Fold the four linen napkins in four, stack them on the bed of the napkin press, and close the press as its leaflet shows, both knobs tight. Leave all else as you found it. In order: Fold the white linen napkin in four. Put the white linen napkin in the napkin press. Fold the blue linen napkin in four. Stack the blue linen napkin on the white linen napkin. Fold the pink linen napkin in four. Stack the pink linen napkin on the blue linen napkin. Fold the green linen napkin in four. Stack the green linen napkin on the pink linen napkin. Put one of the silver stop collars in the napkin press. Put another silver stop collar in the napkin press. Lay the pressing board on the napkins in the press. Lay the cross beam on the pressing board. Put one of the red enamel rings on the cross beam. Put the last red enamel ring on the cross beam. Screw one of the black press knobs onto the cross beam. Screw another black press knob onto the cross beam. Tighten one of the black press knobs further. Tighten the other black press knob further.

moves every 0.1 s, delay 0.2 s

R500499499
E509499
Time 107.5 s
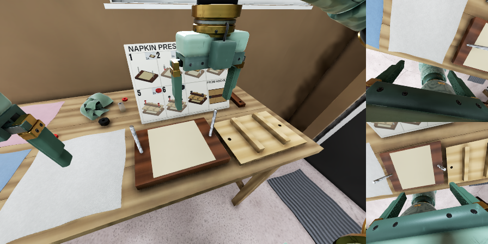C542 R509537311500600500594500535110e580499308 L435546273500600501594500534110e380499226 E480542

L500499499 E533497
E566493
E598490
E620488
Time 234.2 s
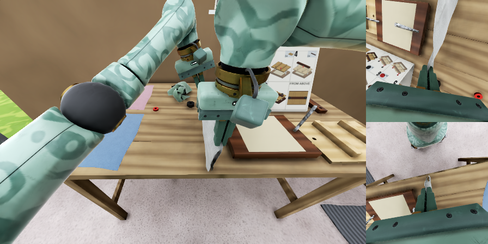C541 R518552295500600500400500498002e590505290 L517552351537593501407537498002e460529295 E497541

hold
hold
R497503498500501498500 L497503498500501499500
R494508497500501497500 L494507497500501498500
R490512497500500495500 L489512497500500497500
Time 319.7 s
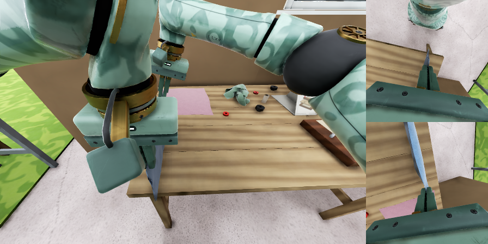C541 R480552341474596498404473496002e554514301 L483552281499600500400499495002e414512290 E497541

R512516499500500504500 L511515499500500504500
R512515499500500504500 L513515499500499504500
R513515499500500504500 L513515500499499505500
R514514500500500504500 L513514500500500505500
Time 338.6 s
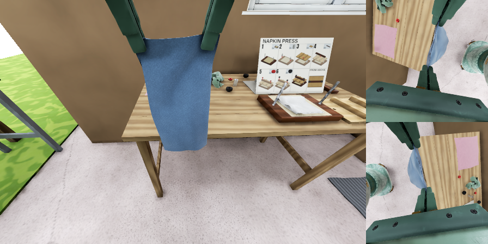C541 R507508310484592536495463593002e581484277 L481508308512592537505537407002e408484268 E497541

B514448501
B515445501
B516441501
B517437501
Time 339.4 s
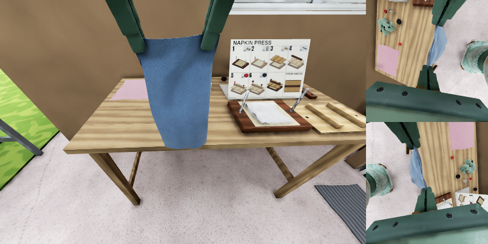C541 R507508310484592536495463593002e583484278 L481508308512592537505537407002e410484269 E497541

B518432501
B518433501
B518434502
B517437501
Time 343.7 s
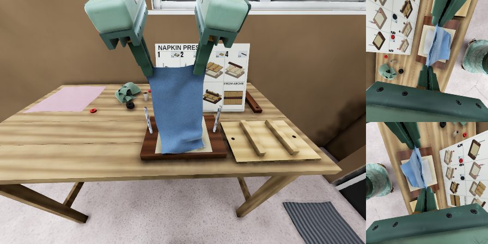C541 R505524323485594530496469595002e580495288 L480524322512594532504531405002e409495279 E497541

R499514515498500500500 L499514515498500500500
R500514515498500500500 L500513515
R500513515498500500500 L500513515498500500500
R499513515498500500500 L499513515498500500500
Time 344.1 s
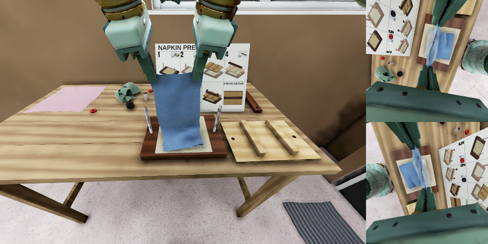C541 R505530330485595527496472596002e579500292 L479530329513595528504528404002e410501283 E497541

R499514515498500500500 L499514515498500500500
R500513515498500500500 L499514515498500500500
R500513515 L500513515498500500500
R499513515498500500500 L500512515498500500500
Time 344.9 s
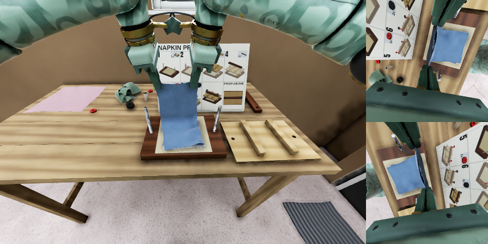C541 R505542344485597521496478598002e574509298 L479542343513597522503522402002e415509289 E497541

R499512515498500500500 L500512515
R500509513 L499509513499500500500
R499506508499500500500 L500506508
R500502503 L500502503
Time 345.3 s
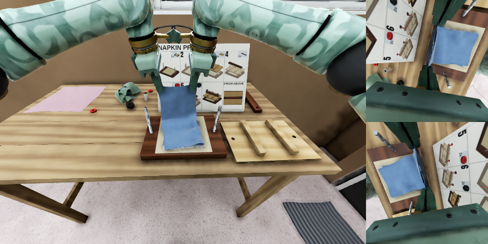C541 R504549352485597517496483598002e568514300 L478549351513597519504518402002e420514292 E497541

L500500500500500500500
hold
hold
hold
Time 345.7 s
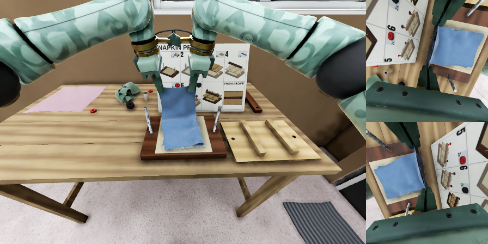C541 R504550353485598516496483598002e568515301 L478550352513597518504518402002e421515293 E497541

hold
R501500495502500500500 L501500495501500500500
R501501491504499500500 L502501490503500500500
R503503486505499500500 L502503485505499500500
R503504482506499500500 L503504481507499501500
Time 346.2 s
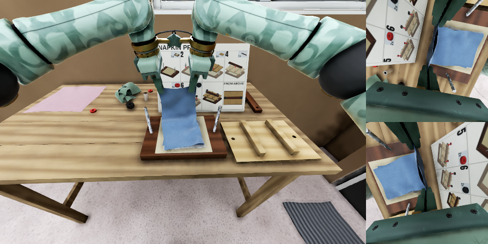C541 R505550352485597519496480598002e570515300 L479550350513597520504520402002e419515292 E497541

R503506481507499500500 L503506480507499501500
R503506482508499501500 L503507481507499500500
R503508482508499501500 L503507482507500500500
R503509483508499500500 L503508482508500501500
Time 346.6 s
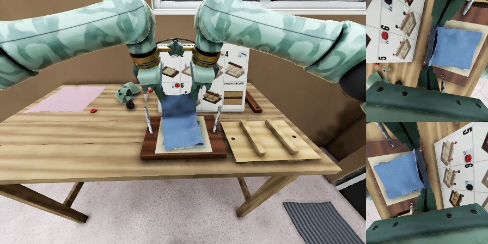C541 R506553344484594530495469595002e580516299 L480553343512594531506531405002e411515290 E497541

R503510483508499500500 L503509482508499501500
R503510483508499501500 L502510482508499500500
R503511484508499500500 L502511483508499500500
R502512484508499500500 L503512483508499501500
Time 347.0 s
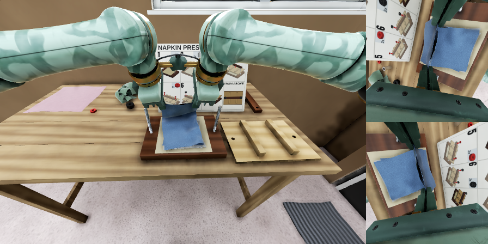C541 R507557337483589542494457590002e587518297 L481557335511589543506543410002e407516288 E497541

R503511484508499501500 L503512484509499501500
R503512485508499501500 L503512484508499501500
R503512485507499500500 L502511484507499501500
R502512485507499500500 L502512484507499501500
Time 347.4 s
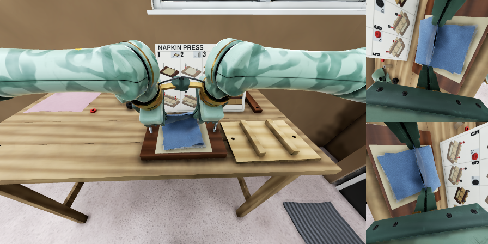C541 R508562331481584551493447584002e590520296 L483562329510584554507553416002e405516288 E497541

R503513486507499500500 L502512485507499501500
R503513486507499500500 L503513485507499501500
R502514486508499500500 L503513485508499501500
R502513486508499501500 L502513486507500501500
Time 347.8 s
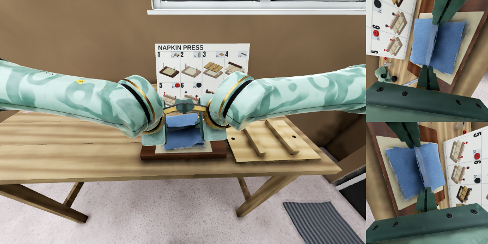C541 R510569324480577561492437577002e593523295 L484569321507577564508563423002e408516289 E497541

R502510489505500501500 L501510489505500501500
R502508492504500500500 L501507491504499500500
L501503495
L501500499501500500500
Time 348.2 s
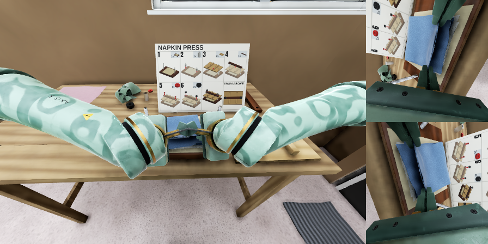C541 R511574319479570568492430571002e593526296 L485573316506571570508570429002e412516291 E497541

L500500500
hold
hold
hold
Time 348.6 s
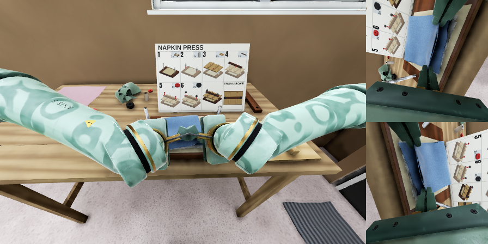C541 R511574319479570568492429570002e593527296 L485574316506570571508570429002e412516291 E497541

R500499499500500500510 L500499499500500500510
hold
R500498499 L500498499
R500497499499500500509 L500497499499500500509
R500496498 L500496499
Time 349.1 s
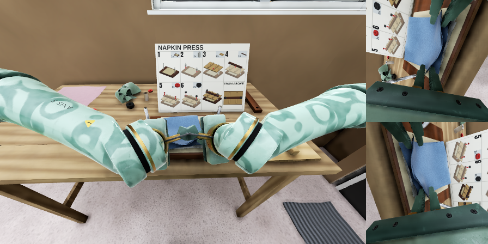C541 R511574319479570568492429570012e593526296 L485573316506570571508570429012e412516291 E497541

R500495497499500500505 L500495497499500500505
R501492490493500500500 L500493490493500500500
R502490483487500499503 L500490482487500499503
R503487482485501498500 L499487483485500499500
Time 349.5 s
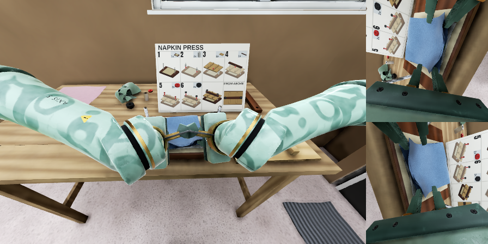C541 R511571317479574564492433574026e594523295 L485571314506574567508566425026e412514289 E497541

R503485486485502498500 L498485488484501499500
R503483490484502499500 L497483492484502499500
R504481492484502499505 L496482495484502498505
R505480494484503499500 L496481496484502498500
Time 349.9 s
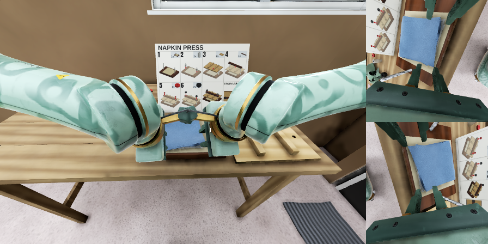C541 R512566311482586548492450586029e594517293 L484566309508586550508549413029e408511287 E497541

R506481496484502499500 L494481497485503499500
R506482498489496497500 L493482498489507502500
R506484499495490495504 L491483499494512504504
R507485500498486494500 L488484499497514506500
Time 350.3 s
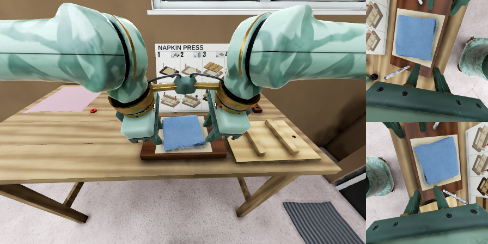C541 R515557309485595525491473596034e596510290 L481557307512596526502526404034e403508283 E497541

R508485501498485493500 L484485500498514507500
R509486501499486494500 L482485500498514506500
R510487501499486494504 L480485501498514506505
R511487501499485493500 L477486502498514507500
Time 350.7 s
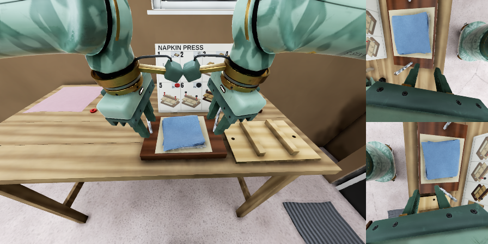C541 R518551309489597520471478593038e595509289 L476551307508597521481522404038e401507282 E497541

R511487502499485494503 L475487502498514507500
R512488503499486494500 L473486503498515506500
R512489503499487494500 L473487504498514506503
R510491503499489495500 L477491503498511505500
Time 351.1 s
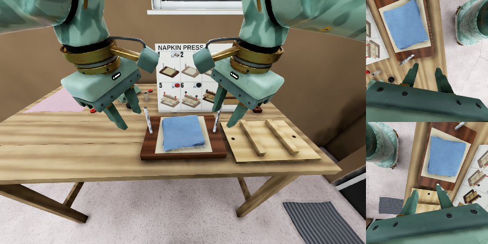C541 R524545311494599516446484582045e596507288 L464544308502599516455515412043e395506277 E497541

R508494502499492496500 L483494502499508504500
R505497501500496498500 L491496501
L497498500
R500500499
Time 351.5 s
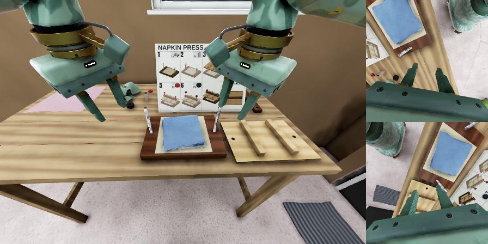C541 R527542312498599514435488575045e597506287 L456541310499599514444511418046e392506275 E497541

hold
hold
hold
B500502500
B501506500
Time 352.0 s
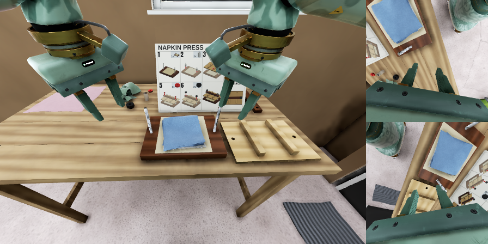C541 R527542312498599514435488575045e597506287 L456541310498599514444511418046e392506275 E497541

B502513500
B502521500
B503528499
B504534499
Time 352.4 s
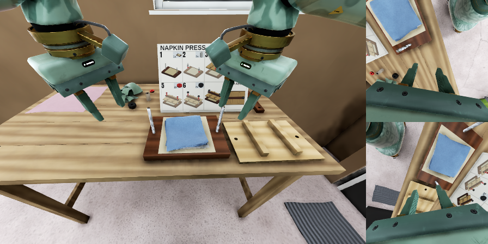C541 R527542312498599514435488575045e596506287 L456541310498599514444510418046e392506274 E497541

B504539499
B505545499
B506551499
B506555499
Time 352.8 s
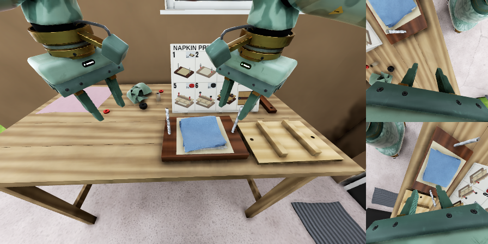C541 R527542312498599514435488575045e596506287 L456541310498599514444510418046e392506275 E497541

B506559499
B507563499
B508565499
B508567499
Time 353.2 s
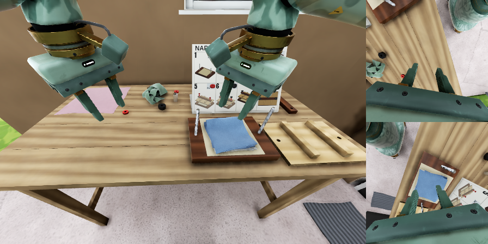C541 R527542312498599514435488575045e600506287 L456541310498599514444511418046e395506274 E497541

B507568499
B507569499
B508570499
B508569498
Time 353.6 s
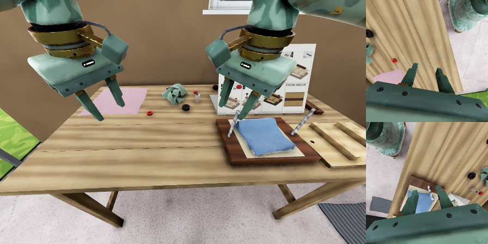C541 R527542312498599514435488575045e596506287 L456541310498599514444511418046e392506275 E497541

B508567498
B507566499
B507563499
B507559499
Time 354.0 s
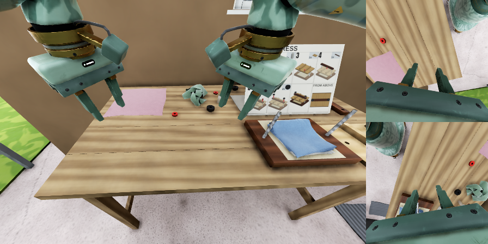C541 R527542312498599514435488575045e597506287 L456541310498599514444511418046e392506274 E497541

B506555499
B506550499
B505545499
B504540500
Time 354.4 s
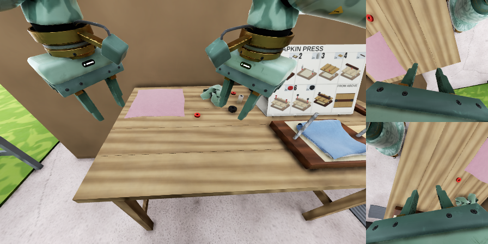C541 R527542312498599514435488575045e597506287 L456541310499599514444511418046e392506275 E497541

B504534500
B503527499
B502521499
B502514500
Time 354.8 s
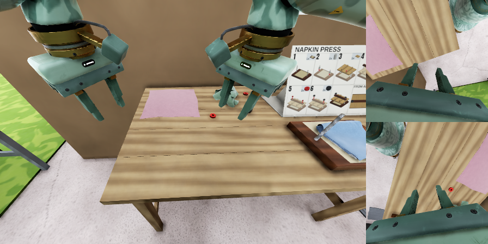C541 R527542312498599514435488575045e597506287 L456541310499599514444511418046e392506274 E497541

B501507500
hold
hold
hold
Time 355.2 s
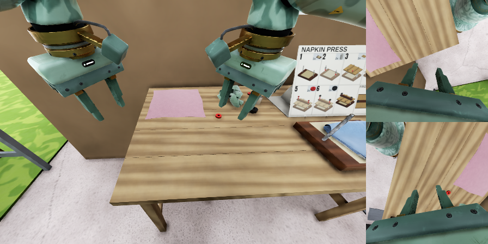C541 R527542312498599514435488575045e597506287 L456541310498599514444511418046e392506274 E497541

hold
hold
hold
R498501508500497499500 L502501508500503501500
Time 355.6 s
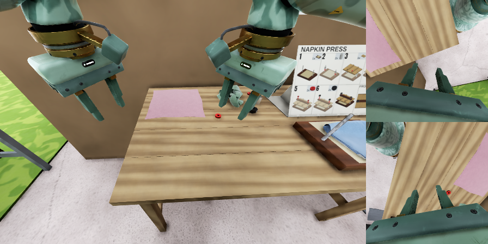C541 R527542312498599514435488575045e597506287 L456541310498599514444511418046e392506274 E497541

R494502517501493499500 L504503519500507501500
R491505527501488498500 L506506530501511501500
R490507533501486497500 L508508536501515502500
R489509535501485497500 L508510538501516503500
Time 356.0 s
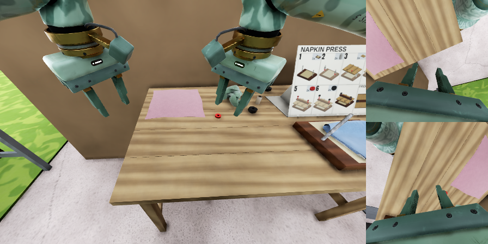C541 R525544319498599515427489568045e593509291 L457542317498599514436510424046e396509279 E497541

R489511535502484498500 L508512537502516503500
R490513533502484498500 L507514534502516502500
R490514531502484497500 L507515532501516502500
R490515529502484497500 L506516531502516502500
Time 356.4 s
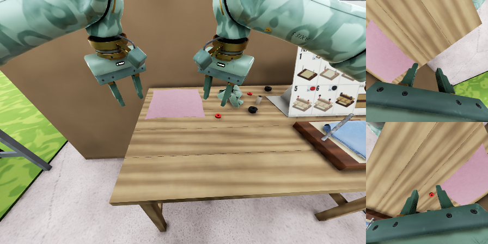C541 R520549334499599515413492548045e584517298 L461548334498599515419507442046e404518288 E497541

R491517529502484498500 L505518530502516502500
R492518528502484498500 L504519528502516503500
R493519526502485497500 L504519526502516503500
R493520525502485497500 L504520524502516502500
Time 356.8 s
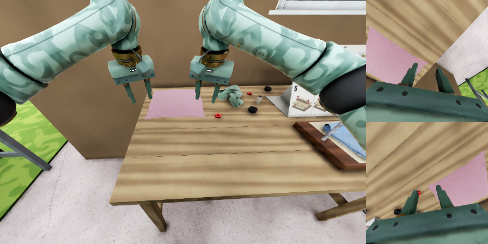C541 R516556347499599516404495526045e575527302 L463556347498599517407504464046e412528293 E497541

R493520524502484498500 L503521522502515502500
R494520523502484498500 L501521521502515503500
R495521522503486498500 L501522520501514502500
R495523521502492498500 L500524518501509501500
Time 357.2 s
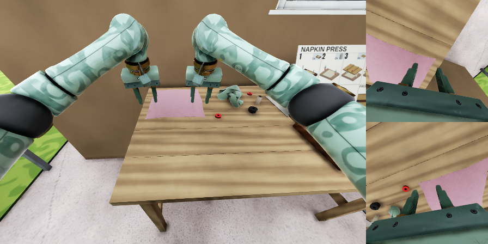C541 R513566358499598517400498502045e566536305 L464565357498598518401501487046e420538296 E497541

R494527521501497499500 L500527517
R495529516 L500529513
R498530510 L500530508
R499524505 L500525504
